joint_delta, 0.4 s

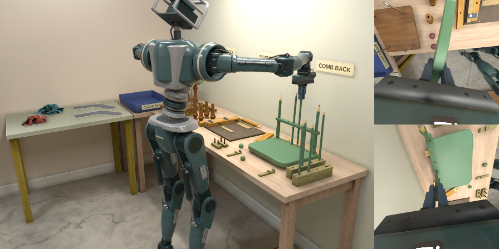R joints 85 57 -84 74 -93 91 122, 522 -411 322, -1 0 -100, -96 27 1, 7. L joints 83 74 -79 85 88 -93 -23, 452 486 345, 1 -1 -100, -56 -83 0, 19. Torso joints 497. Base. Camera -1093 -1319 765, 63 71 -31, 74 -67 -3

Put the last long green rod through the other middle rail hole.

R494515500531494487516493 L500498500499500500500481 B500500500
